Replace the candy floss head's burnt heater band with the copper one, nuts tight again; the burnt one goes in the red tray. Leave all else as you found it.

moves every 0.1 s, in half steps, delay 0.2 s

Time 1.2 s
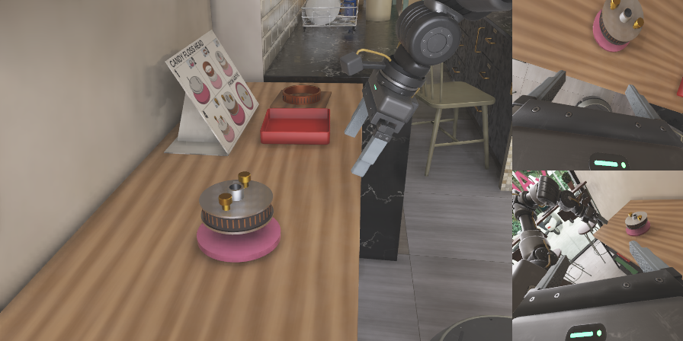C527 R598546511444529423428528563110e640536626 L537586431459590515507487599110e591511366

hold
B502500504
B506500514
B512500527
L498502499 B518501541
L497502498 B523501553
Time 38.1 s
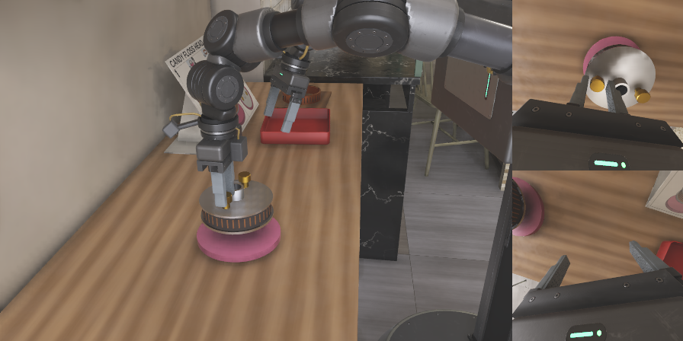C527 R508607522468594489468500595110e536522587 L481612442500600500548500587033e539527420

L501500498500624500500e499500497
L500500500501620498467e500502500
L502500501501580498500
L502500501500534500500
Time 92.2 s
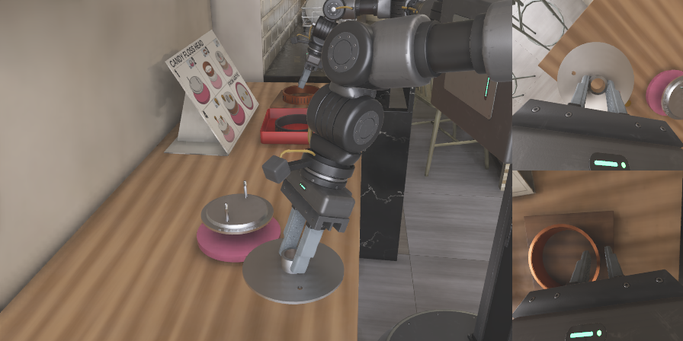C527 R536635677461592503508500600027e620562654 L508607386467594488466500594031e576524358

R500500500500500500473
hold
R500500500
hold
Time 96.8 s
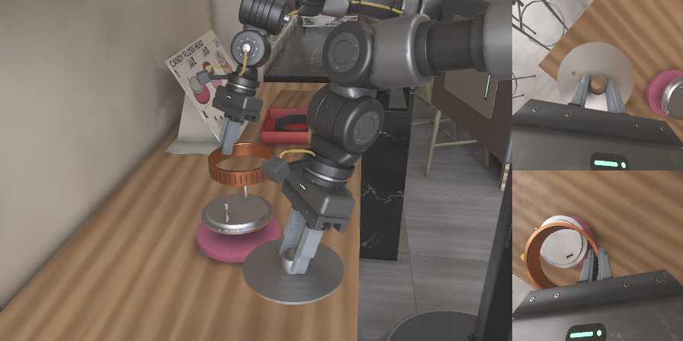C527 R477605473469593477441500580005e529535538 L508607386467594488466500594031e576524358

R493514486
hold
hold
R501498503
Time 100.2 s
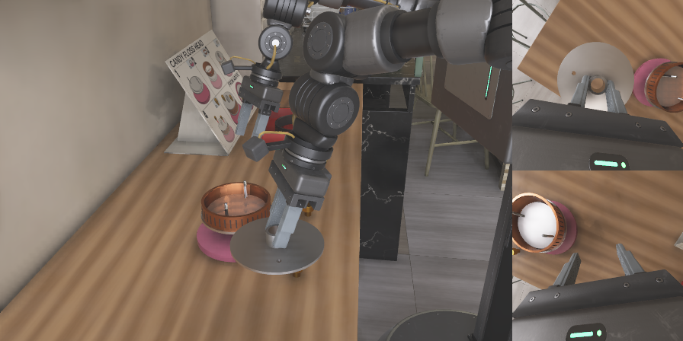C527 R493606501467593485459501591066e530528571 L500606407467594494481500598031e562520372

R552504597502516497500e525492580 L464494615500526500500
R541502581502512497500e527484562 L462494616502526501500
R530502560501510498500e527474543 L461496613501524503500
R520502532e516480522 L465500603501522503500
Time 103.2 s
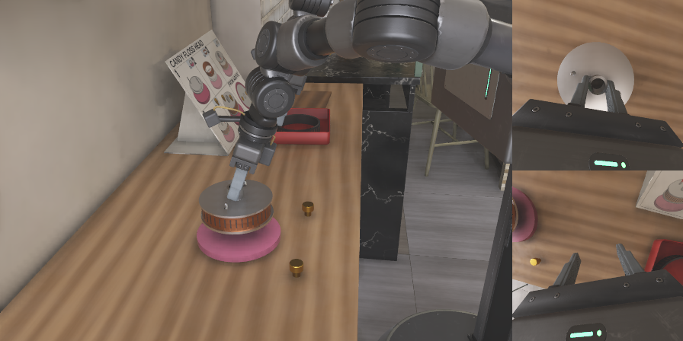C527 R506606527467594491473500596066e537522590 L484615453466594506516499599031e542527403

hold
hold
L500484500
L501458498500496500500
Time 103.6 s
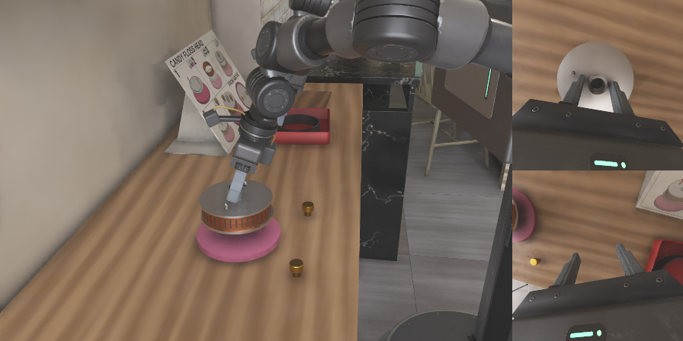C527 R506606527467594491473500596066e537522590 L485615453466594506516499599047e542527403

L514448483505476492500
L540464457515442481500e520478468
L561492430519420474500e522496443
L573520412518414471500e523514427
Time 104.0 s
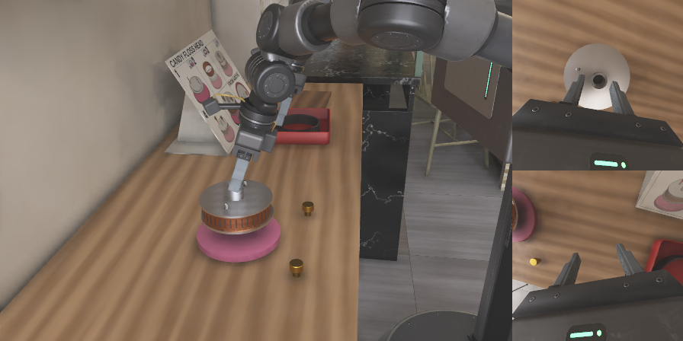C527 R506607528467594491473500596066e537522590 L488607449470595504497494600047e545522400

L577538407513414473500e522526424
L577550407510414473500e523534427
L570558421506416475495
L558568435502418475500
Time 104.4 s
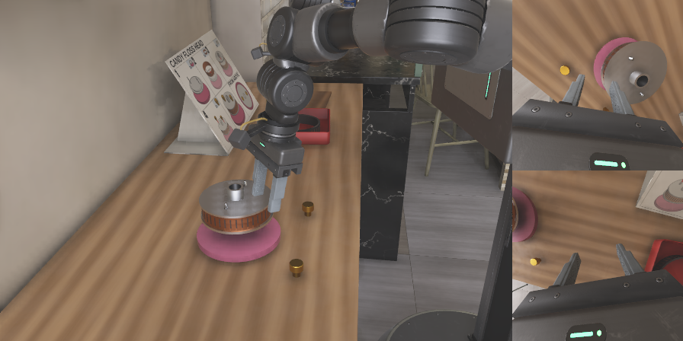C527 R506607527467594491473500596066e537522590 L503613431486599502439490579047e550526385

L540566457500436481500
L518556479500464488500
L506538494499486494500
L502518501498496499500
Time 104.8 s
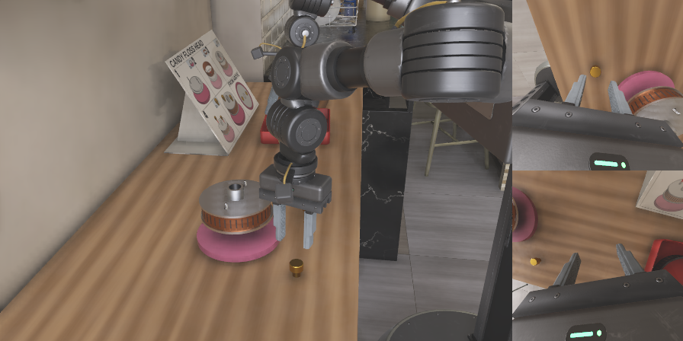C527 R506606527467594491473500596066e537522590 L512626421499600501410499544042e551536379

hold
hold
R500500500
L500502500
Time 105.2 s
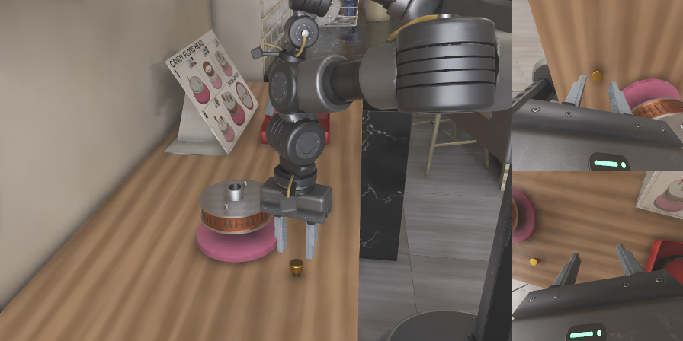C527 R506606527467594491473500596066e537522590 L512628421500600500409500542042e550537379

L500520500
L499540502
L499546502
L497534501
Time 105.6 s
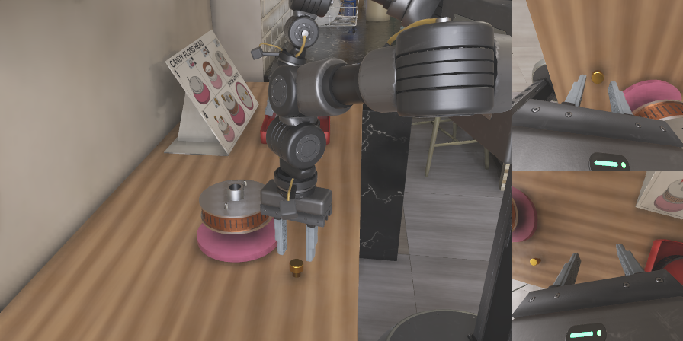C527 R506607528467594491473500596066e537522590 L512633421500600500409500542042e549540379

L501518498
L501506498500500500500
hold
L500500500500500500460
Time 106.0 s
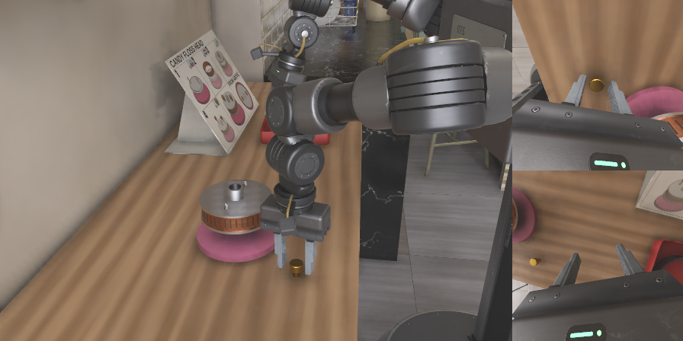C527 R506607527467594491473500596066e537522590 L512637421500600500409500542042e548543380

L500500500500500500460
L500500500500500500460
L502500501500500500463
hold
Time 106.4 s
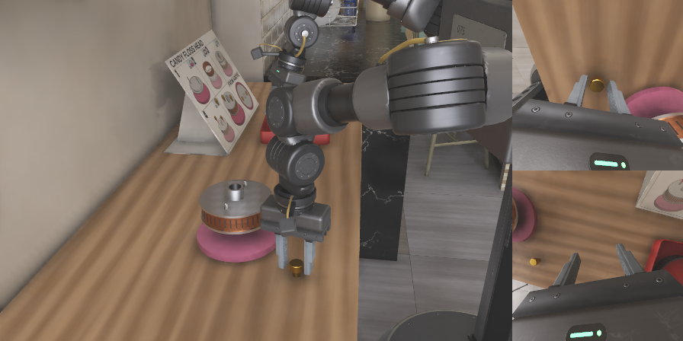C527 R506607527467594491473500596066e537522590 L512637421500600500409500542026e548543380

hold
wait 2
L500474500500498500500e504478500
L497448501500490500500e508460503
L491432506500460500500
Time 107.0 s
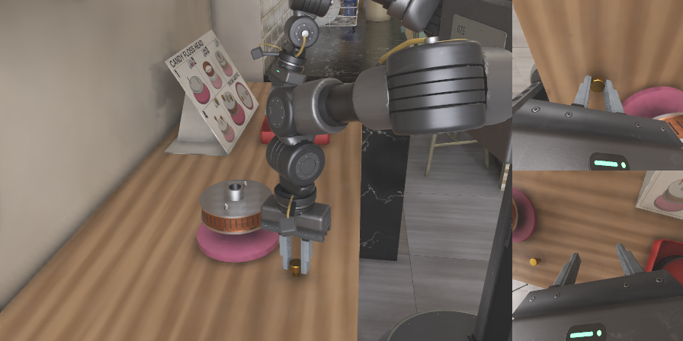C527 R506607527467594491473500596066e537522590 L512636421500600500409500542025e549542380

L482434513500428500500e501458517
L466438523501406498500e492452538
L452440534501394498500e485450557
L444446540498392499500e478466567
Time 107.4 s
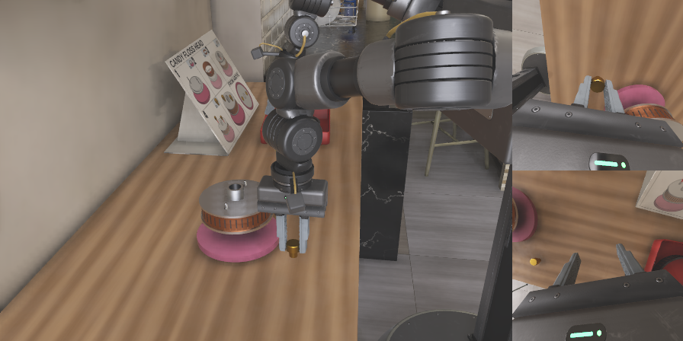C527 R506606527467594491473500596066e537522590 L509624423500600500400500508025e549532383

L436448544499390502500e476470575
L435454546500390500500e477472585
L433458545500392500500e476482589
L434462543499392502500e478490593
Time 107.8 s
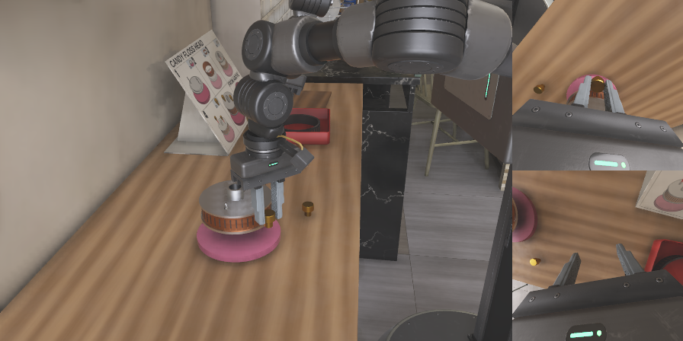C527 R506607527467594491473500596066e537522590 L495612432501600500430501428025e544526399

L438468541499396502500e479502591
L452482534499414502500e482516572
L469498523500432500500e488514552
L485516509500460500500e495510523
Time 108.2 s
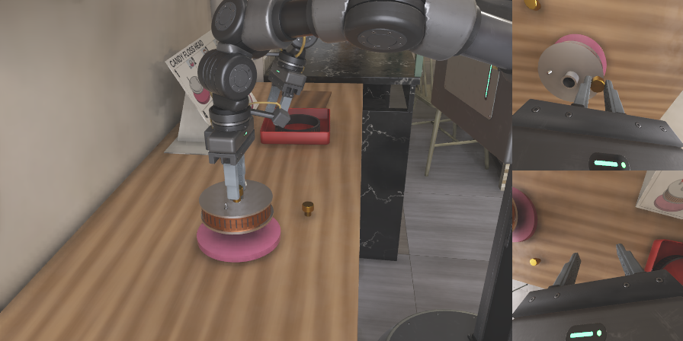C527 R506607528467594491473500596066e537522590 L483605441500600500495500400025e540526417

L494522501499484502500
L501518498
L503506499500500500500
hold
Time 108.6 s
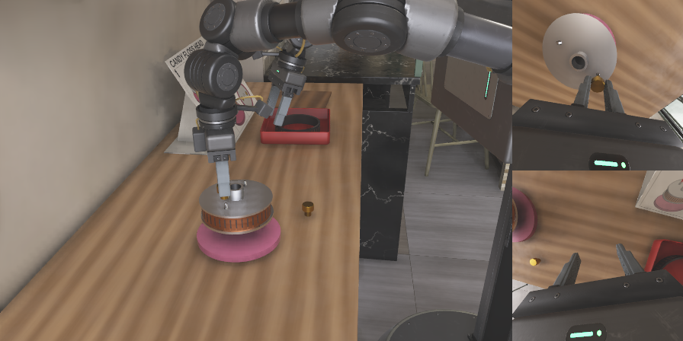C527 R506607527467594491473500596066e537522590 L481609442500600500513500401025e538528420

hold
hold
hold
L500500500
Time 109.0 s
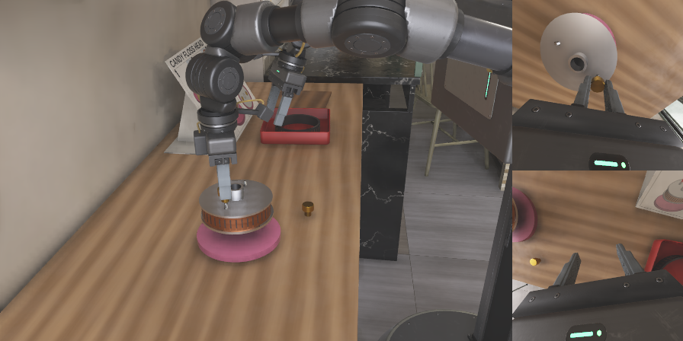C527 R506607527467594491473500596066e537522590 L481609442500600500513500401025e538528420

L500502500502500501500
L500506500
L501508498
L501508498
L500508500
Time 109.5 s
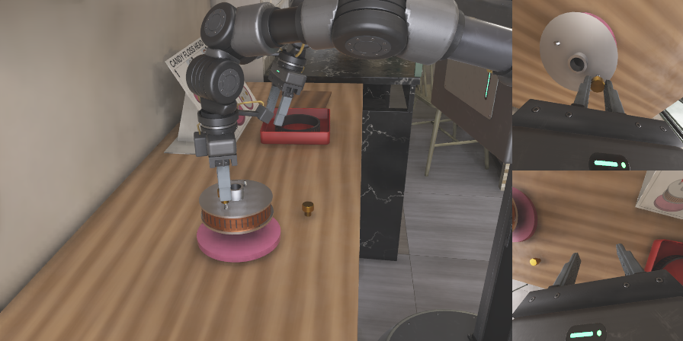C527 R506607527467594491473500596066e537522590 L481610442500600500513500401025e538529419

L500508500
L500510500
L500506500
hold
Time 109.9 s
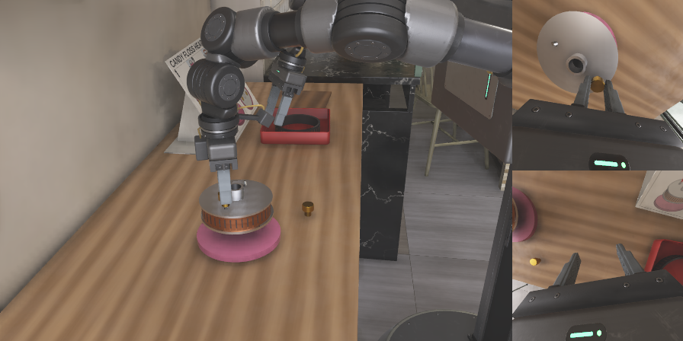C527 R506607528467594491473500596066e537522590 L481612442500600500513500401025e538530418

hold
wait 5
L500500500500548500500
L500502500500598500500
L498502499500624500500
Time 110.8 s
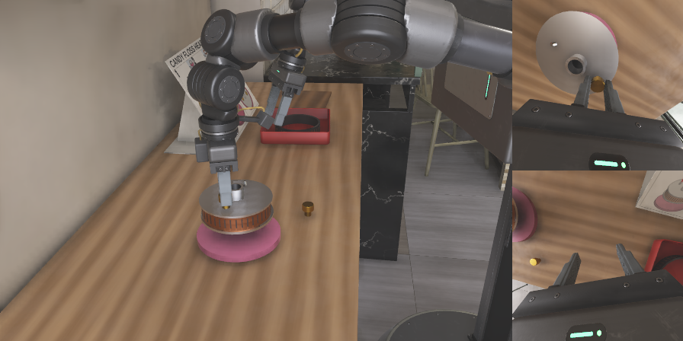C527 R506606527467594491473500596066e537522590 L481612442500600500492500400025e538530419

L498502499500626500500e502492504
L500502500500624500500e500502500
L500502500500626500500e499506497
L500502500500626500500e498506499
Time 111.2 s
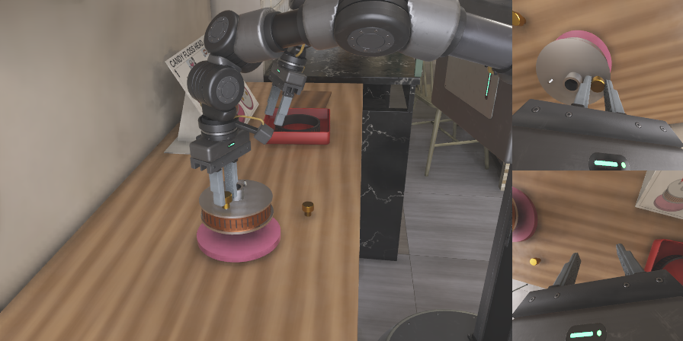C527 R506607528467594491473500596066e537522590 L481612442500600500424500435025e539528419

L500502500500626500500e498504499
L499502502500626500500e501502498
L499502502500624500500
L499502502500626500500e502498501
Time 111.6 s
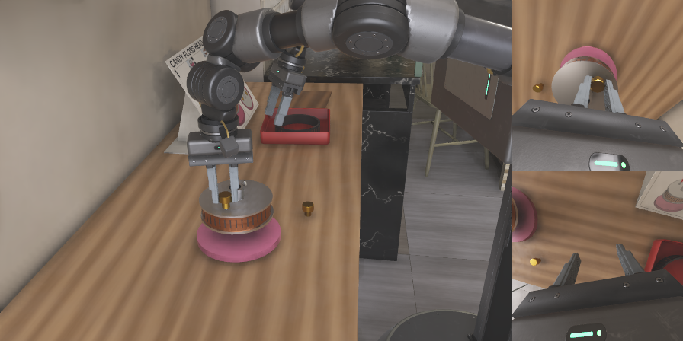C527 R506607527467594491473500596066e537522590 L481612442500600500402500518025e538528419

L500502500502622501500e499504494
L500502500502624501500e499502494
L500502500500626500500e499504497
L500502500500624500500e498504499
